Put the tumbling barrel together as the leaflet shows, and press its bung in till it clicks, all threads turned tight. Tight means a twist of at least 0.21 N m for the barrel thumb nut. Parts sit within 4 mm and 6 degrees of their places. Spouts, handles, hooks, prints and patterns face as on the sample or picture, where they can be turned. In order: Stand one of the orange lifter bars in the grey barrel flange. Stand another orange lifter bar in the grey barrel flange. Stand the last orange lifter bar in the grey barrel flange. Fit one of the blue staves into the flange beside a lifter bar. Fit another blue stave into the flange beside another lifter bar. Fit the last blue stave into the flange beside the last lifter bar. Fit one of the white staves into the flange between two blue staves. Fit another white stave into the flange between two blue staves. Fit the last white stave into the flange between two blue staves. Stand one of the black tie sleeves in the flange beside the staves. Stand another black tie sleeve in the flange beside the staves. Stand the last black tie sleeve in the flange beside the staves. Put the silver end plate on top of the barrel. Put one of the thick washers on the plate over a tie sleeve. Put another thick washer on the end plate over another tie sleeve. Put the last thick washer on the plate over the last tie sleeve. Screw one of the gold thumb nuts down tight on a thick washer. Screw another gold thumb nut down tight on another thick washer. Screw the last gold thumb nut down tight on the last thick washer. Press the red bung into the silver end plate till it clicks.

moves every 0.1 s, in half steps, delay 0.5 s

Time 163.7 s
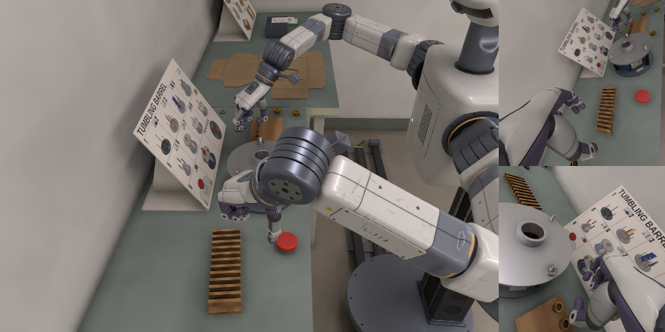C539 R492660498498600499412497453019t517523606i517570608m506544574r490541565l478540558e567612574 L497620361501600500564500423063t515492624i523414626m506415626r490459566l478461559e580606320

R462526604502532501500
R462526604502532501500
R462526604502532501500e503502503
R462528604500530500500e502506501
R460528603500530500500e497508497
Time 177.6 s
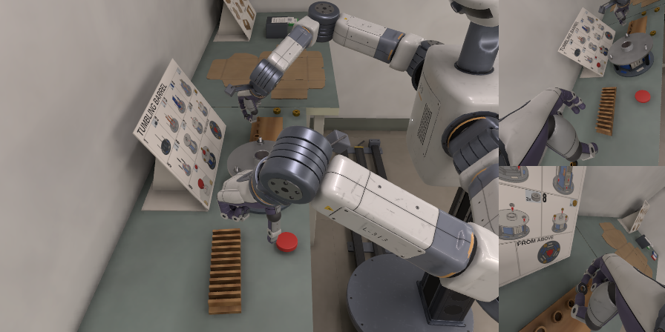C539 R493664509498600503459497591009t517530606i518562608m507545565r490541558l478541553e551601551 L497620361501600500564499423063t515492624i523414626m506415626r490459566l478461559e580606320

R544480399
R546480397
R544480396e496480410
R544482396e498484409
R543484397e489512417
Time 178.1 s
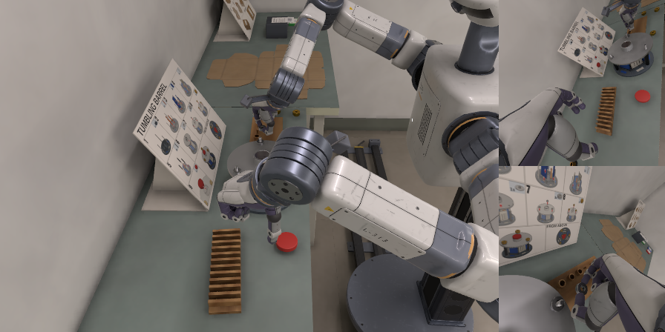C539 R503659486498600503459497591009t517530606i518562608m507545565r490541558l478541553e548588535 L497620361501600500564499423063t515492624i523414626m506415626r490459566l478461559e580606320

R538496412e478546437
R527510434e479550451
R515520460e489534467
R507524482
R504520495
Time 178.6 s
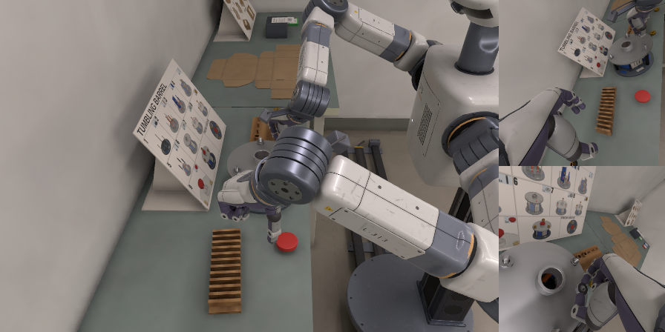C539 R515654460499600503459497591009t517530606i518562608m507545565r490541558l478541553e546584514 L497620361501600500564499423063t515492624i523414626m506415626r490459566l478461559e580606320

hold
hold
R499500502
hold
hold
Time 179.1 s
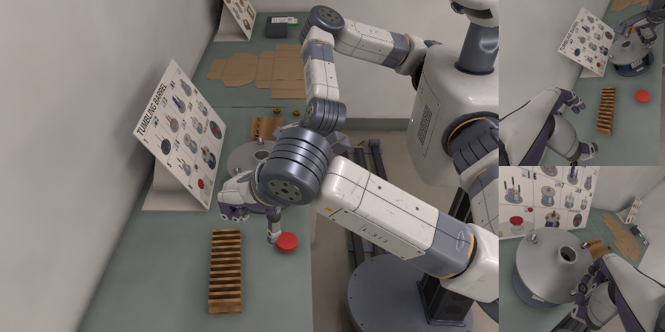C539 R520658448499600503459497591009t517530606i518562608m507545565r490541558l478541553e543593502 L497620361501600500564500423063t515492624i523414626m506415626r490459566l478461559e580606320

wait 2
R497504500
R497510500e494514500
R500518500e492524501
R500522500e490530502
R500524500e490532502
R500522500
R500518500
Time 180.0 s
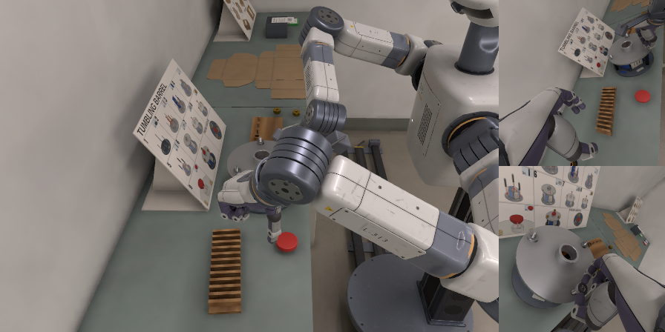C539 R520658448499600502459497591009t517530606i518562608m507545565r490541558l478541553e542593502 L497620361501600500564500423063t515492624i523414626m506415626r490459566l478461559e580606320

R500512500
R500504500
hold
hold
Rt500501500i501497499
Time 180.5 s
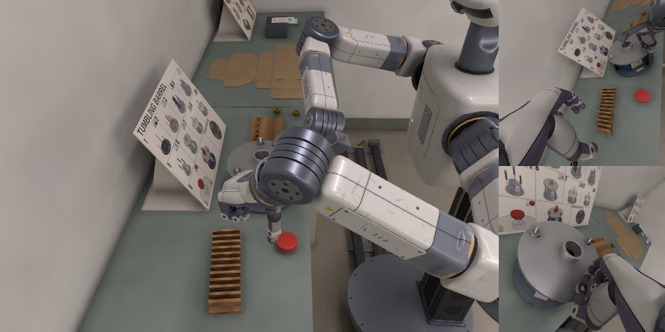C539 R520663448499600502459497591009t517530606i518562608m507545565r490541558l478541553e540600503 L497620361501600500564500423063t515492624i523414626m506415626r490459566l478461559e580606320

Rt500499500i500499500
Rt500498500i500502500
Rt499495500i499504500
hold
Rt500498500i500504500m500500501r500500501l500500501
Rm500499505r500498503l500499504
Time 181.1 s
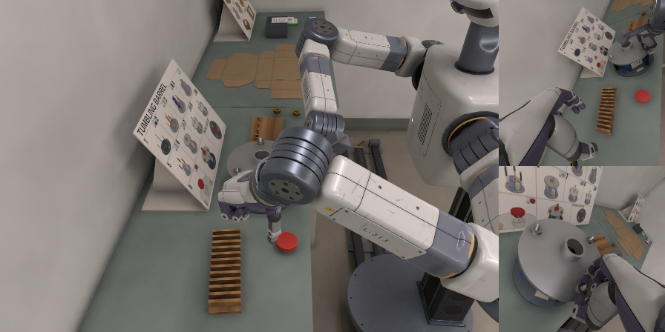C539 R520665448499600502459497591009t518530607i518562608m507545565r490541558l478541553e540600503 L497620361501600500564500423063t515492624i523414626m506415626r490459566l478461559e580606320

Rm500499507l500499503
R500490500t500499500i500502500m500499507r500498503l500500503
R500474500r500500502l500500502
R500458513500496500500t499494500i499506499m500500503r500500502
R500452537500488500500r500500502
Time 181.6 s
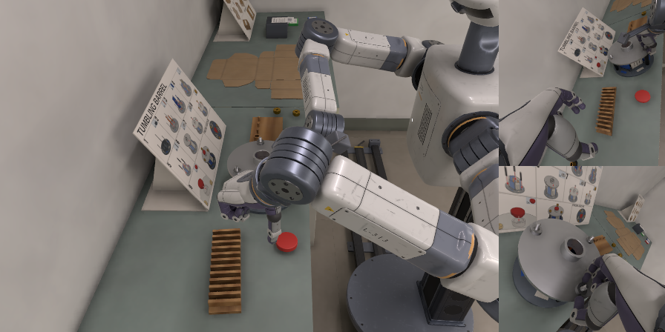C539 R520664448499600502459497591016t517525607i517568608m507544566r490541559l478541554e540600503 L497620361501600500564500423063t515492624i523414626m506415626r490459566l478461559e580606320

R499464570500478500500r500500502l501500501e520440575
R496484597501468498500r500500502e534424599
R496504612500464497500l501499502e538442616
R499516615500462497500r500501501
R498524614500464497500r500501501
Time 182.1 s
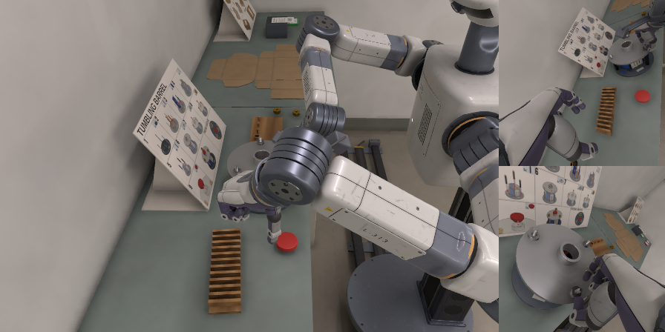C539 R520658451499600502456497590022t517521606i517573607m507544574r490539563l478540557e541596507 L497620360501600500564500423063t515492624i523414626m506415626r490459566l478461559e580606320

R496528612500464500500
R498530614500464500500
R499530612500462500500
R499528612501462498500
R498528611500464500500
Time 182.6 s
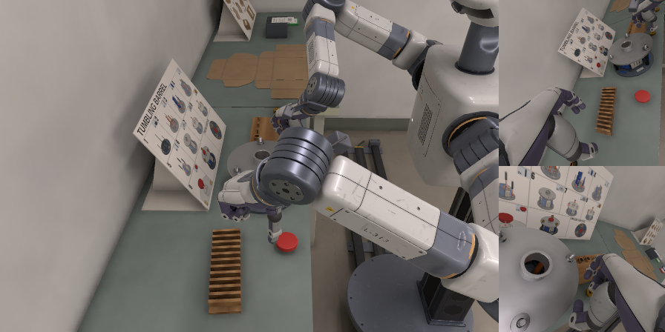C539 R519658474499600502434498575024t516520606i517574607m507544574r490540565l479539559e547586529 L497620361500600500564500423063t515492624i523414626m506415626r490459566l478461559e580606320

R496528612500464500500
R496530612500464500500
R498530614500464500500
R499530612498464499500
R498528614498462499500
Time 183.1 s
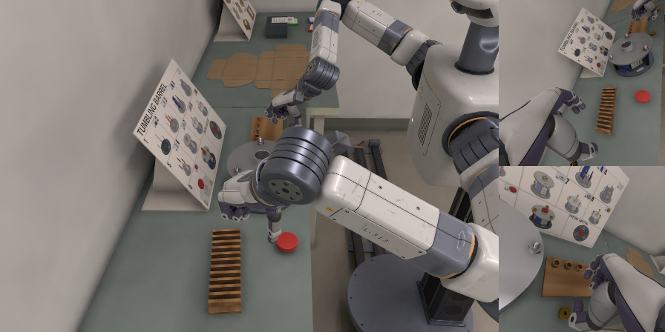C539 R518665501500600502414499551024t516520606i517574607m507544574r490540566l479539559e562592561 L497620361500600500564500423063t515492624i523414626m506415626r490459566l478461559e580606320

R496528612500462500500
R498528611502464501500
R499528607500466500500
R498524595500468500500
R496520578500474500500
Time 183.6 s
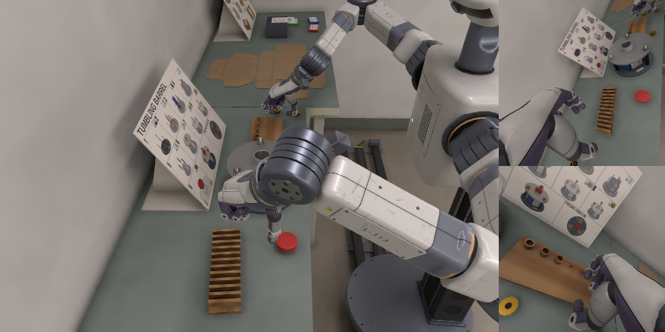C539 R517673532500600500402500519024t516520606i517574607m507544574r490540566l479539559e595608589 L497620361500600500564500423063t515492624i523414626m506415626r490459566l478461559e580606320

R499516557502480501500
R499510536500488500500
R499504520500492500500
R500502513
R501502508
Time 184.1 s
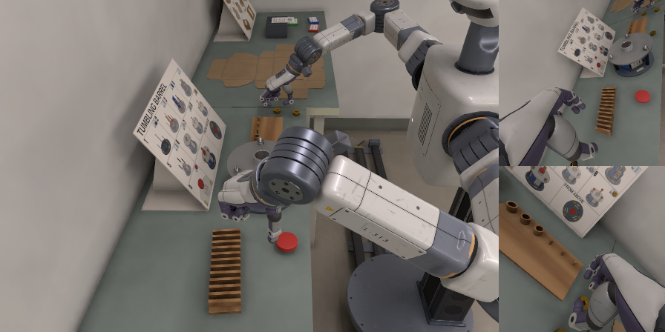C539 R517679556500600500400500491024t516520606i517574607m507544574r490540566l479539559e614617594 L497619361500600500564500423063t515492624i523414626m506415626r490459566l478461559e580606320

R502502504500498500500
hold
R500500500
hold
R500502500
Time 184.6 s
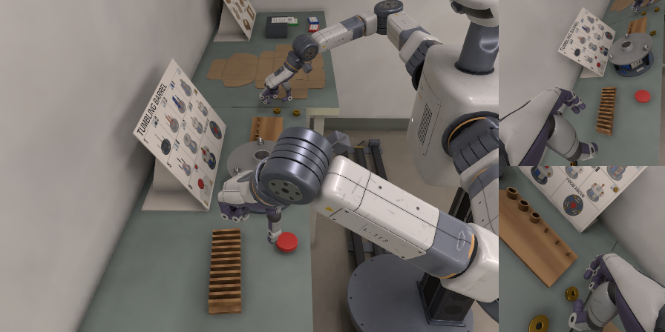C539 R516681562500600500401500485024t516520606i517574607m507544574r490540566l479539559e617619595 L497620361501600500564500423063t515492624i523414626m506415626r490459566l478461559e580606320

R500514500
R500530500
R500538500
R500538500501500498500t500504500i500495501
R500532500
R500524500t501504500
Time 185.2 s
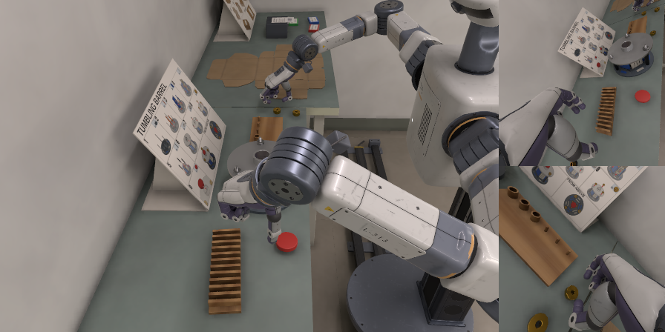C539 R517682562500600500401500484024t516520606i517574607m507544574r490540566l479539559e617619595 L497620361501600500564500423063t515492624i523414626m506415626r490459566l478461559e580606320

R500514500t501503500i501495500
Ri501494500
Rt500502500
Rt500503500i500495500
Rt500499500i500499499
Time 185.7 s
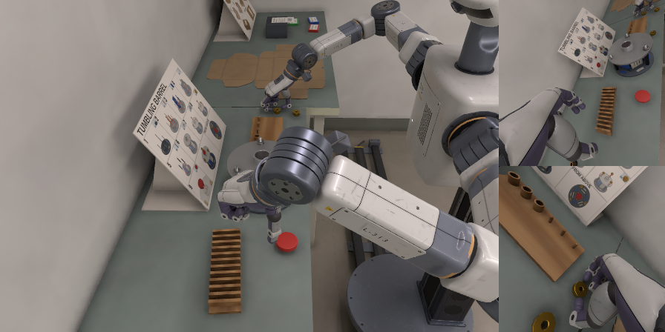C539 R516689562501600500401501484019t516523606i517570608m507544574r490540566l479539559e615619594 L497620361501600500564500423063t515492624i523414626m506415626r490459566l478461559e580606320

Rt500502499i500497498m500500499r500500499l500500499
Rt500504498i501495497m500500497r500500497l500500497
Rt500506498
Rt500506498i501493498m500500497r500500497
R501488498i501492497m500500497r500500497l501501498
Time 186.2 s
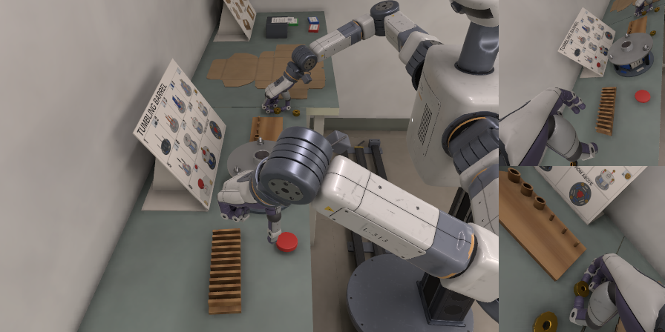C539 R516691562501600500401501484014t517525607i517564609m507544574r490540566l479539559e614619594 L497620361501600500564500423063t515492624i523414626m506415626r490459566l478461559e580606320

R500470497m500500497l501501498
R494448479500496500500m500500497r500500497l501501498
R489436448500490500500m500500497r500500497l500500498
R482432419500484500500
R479444401500482500500m500500497r500501498l500500498
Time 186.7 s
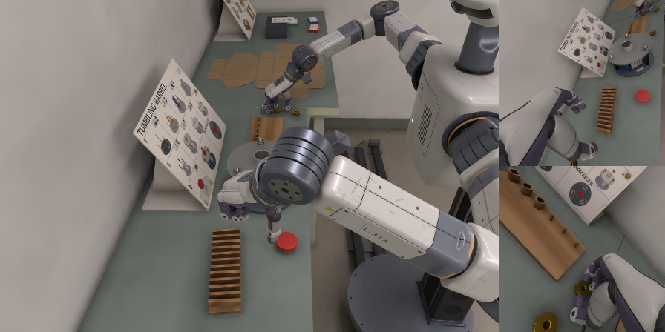C539 R517691562501600500401501484012t517527606i517565608m507544571r490540562l479539557e614619594 L497620361501600500564500423063t515492624i523414626m506415626r490459566l478461559e580606320

R479454392500480500500e432464484
R477460388500478500500e427458480
R475464387500476500500m500501498r499501499l500501499e420460474
R477466386500476500500e419460468
R477468386498478499500
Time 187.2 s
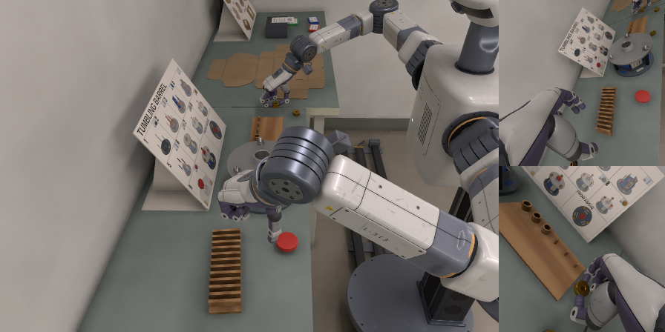C539 R514677551500600501403500477012t517527607i517565608m507544566r490540559l479540553e612617594 L497620361501600500564500423063t515492624i523414626m506415626r490459566l478461559e580606320

R477468386498478499500r500501499l500501499
R475468387500478500500
R477468386499478502500
R477468388499478502500e426468442
R477468388499478502500e428468436
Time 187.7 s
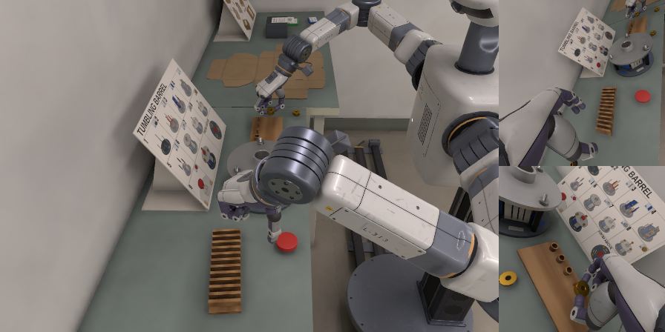C539 R509668524500600501409501458013t517527607i517565608m507545563r490542557l478541552e594608589 L497620361501600500564499423063t515492624i523414626m506415626r490459566l478461559e580606320

R477470397500480500500e435472437
R481474411498482499500e446482443
R486486436498488499500
R492498459499492502500
R497506482
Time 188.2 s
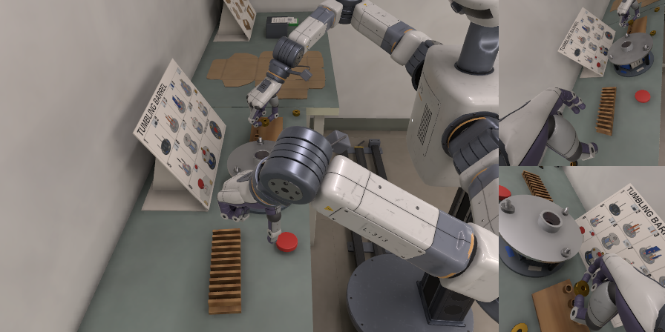C539 R503660496500600501419501442013t517527607i517565608m507545563r490542556l478542551e574600576 L497619361501600500564499423063t515492624i523414626m506415626r490459566l478461559e580606320

hold
hold
hold
hold
R500508500
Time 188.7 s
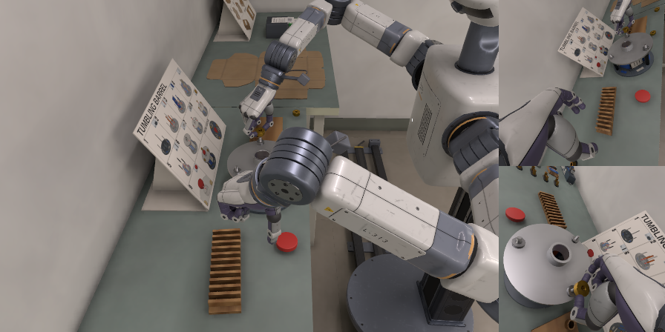C539 R499657478500600501426501433013t517527607i517565608m507545563r490542556l478542551e561596563 L497620361501600500564500423063t515492624i523414626m506415626r490459566l478461559e580606320

R500516500
R500520500
R500518500
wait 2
R500502500
hold
